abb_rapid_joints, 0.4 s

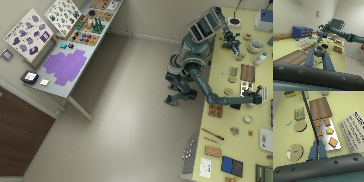R joints 72 51 -60 71 -63 86 108, 542 -249 885, 0 71 -70, 100 0 0, 4. L joints 88 75 -100 135 -137 -6 -142, 401 85 975, 43 -90 -6, -90 -43 0, 24. Torso joints 264. Base. Camera -57 -1132 2184, -22 42 -88, 94 32 -8
T_ROB_R: MoveAbsJ [71.6,51.1,-60.3,71.3,-62.5,86.2,108.4], vmax, fine, tool0;
T_ROB_R: g_MoveTo 4.5;
T_ROB_L: MoveAbsJ [87.7,74.7,-99.5,135.0,-137.3,-5.8,-141.9], vmax, fine, tool0;
T_ROB_L: g_MoveTo 24.4;
Set_torso [263.6];
Set_base [0.0,0.0,0.0];

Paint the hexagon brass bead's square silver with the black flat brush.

T_ROB_R: MoveAbsJ [71.8,49.2,-60.6,67.8,-63.1,86.6,106.6], vmax, fine, tool0;
T_ROB_R: g_MoveTo 0.0;
T_ROB_L: g_MoveTo 0.1;
Set_base [0.1,0.2,0.0];
